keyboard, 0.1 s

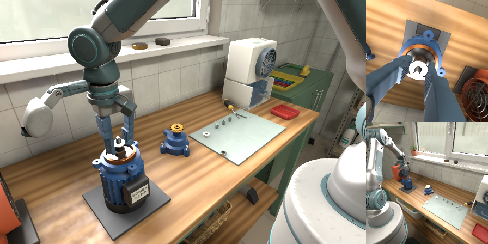R -166 337 444, 0 100 1, -73 0 -68, 31. Base. Camera 539, 2 50 86, 100 -3 0

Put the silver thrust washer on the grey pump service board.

> r10 x31
